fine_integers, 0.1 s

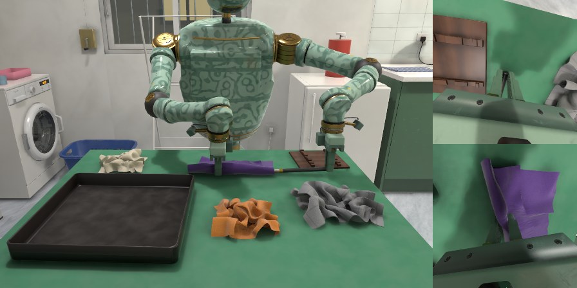R 486 -7 19, -21 -2 -98, -98 -4 21, 15. L 467 347 30, 0 3 -100, 100 1 0, 12. Base. Camera 1461 57 479, -93 -7 -36, -7 100 -1
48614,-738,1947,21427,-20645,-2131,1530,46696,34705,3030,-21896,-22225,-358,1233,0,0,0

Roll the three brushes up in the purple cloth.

48615,-739,1959,21428,-20648,-2136,1217,46615,33528,3071,-21896,-22230,-336,463,-1,10,0
